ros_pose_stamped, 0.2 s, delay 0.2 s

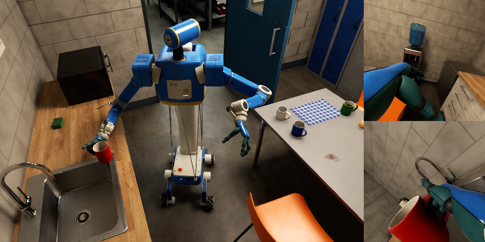R 625 -380 1100, 80 60 -2, 60 -80 0, 0, tips 65 95 80, 23 46 56, 5 45 53. L 566 319 1135, 60 -54 -59, -67 -74 0, 96, tips 15 12 123, 21 -106 124, 4 -106 125. Base. Camera 1403 219 2034, -75 -13 -65, -11 99 -7
right_pose: {position: {x: 0.6251, y: -0.3802, z: 1.0998}, orientation: {x: -0.676, y: -0.225, z: -0.666, w: 0.220}}
right_gripper: {position: 0.0000}
right_thumb: {thumb_x: 0.0650, thumb_y: 0.0954, thumb_z: 0.0796}
right_index: {index_x: 0.0228, index_y: 0.0459, index_z: 0.0559}
right_middle: {middle_x: 0.0054, middle_y: 0.0447, middle_z: 0.0533}
left_pose: {position: {x: 0.5660, y: 0.3185, z: 1.1349}, orientation: {x: 0.832, y: -0.320, z: 0.422, w: 0.163}}
left_gripper: {position: 0.0960}
left_thumb: {thumb_x: 0.0152, thumb_y: 0.0120, thumb_z: 0.1231}
left_index: {index_x: 0.0212, index_y: -0.1057, index_z: 0.1242}
left_middle: {middle_x: 0.0041, middle_y: -0.1063, middle_z: 0.1253}
base: {forward: 0.0000, left: 0.0000, turn_left: 0.000}

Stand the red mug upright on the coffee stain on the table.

right_pose: {position: {x: 0.6251, y: -0.3795, z: 1.1006}, orientation: {x: -0.677, y: -0.225, z: -0.665, w: 0.220}}
right_thumb: {thumb_x: 0.0645, thumb_y: 0.0958, thumb_z: 0.0795}
right_index: {index_x: 0.0227, index_y: 0.0479, index_z: 0.0552}
right_middle: {middle_x: 0.0053, middle_y: 0.0472, middle_z: 0.0520}
left_pose: {position: {x: 0.5661, y: 0.3191, z: 1.1345}, orientation: {x: 0.832, y: -0.320, z: 0.423, w: 0.164}}
left_thumb: {thumb_x: 0.0151, thumb_y: 0.0119, thumb_z: 0.1231}
left_index: {index_x: 0.0212, index_y: -0.1056, index_z: 0.1243}
left_middle: {middle_x: 0.0040, middle_y: -0.1061, middle_z: 0.1253}
base: {forward: 0.0304, left: 0.0051, turn_left: 0.193}
